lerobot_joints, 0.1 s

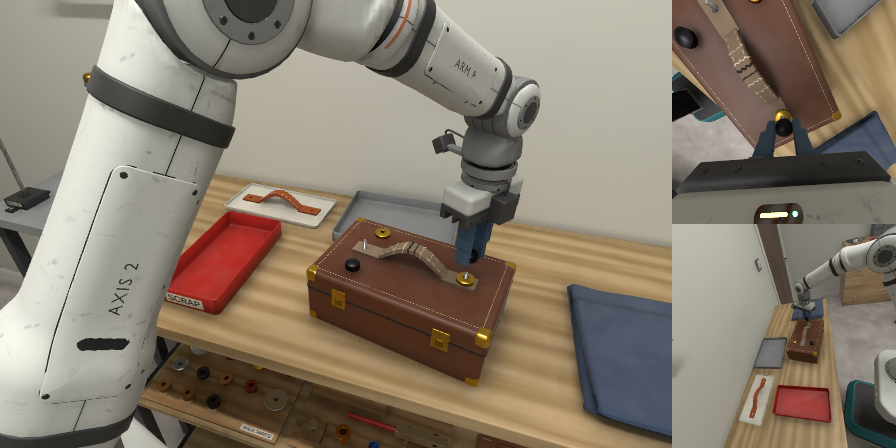R joints 18 26 93 0 62 -87, 581 -173 968, -1 0 -100, 93 -36 -1, 23. Torso joints 423. Camera 58 -292 1355, 68 48 -56, 56 -83 -1
{"j1.pos": 18.2, "j2.pos": 25.9, "j3.pos": 93.0, "j4.pos": -0.4, "j5.pos": 61.6, "j6.pos": -87.1, "grip.pos": 21, "t1.pos": 422.8}

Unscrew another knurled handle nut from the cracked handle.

{"j1.pos": 17.0, "j2.pos": 26.6, "j3.pos": 89.5, "j4.pos": -0.3, "j5.pos": 64.4, "j6.pos": -76.8, "grip.pos": 0, "t1.pos": 422.8}
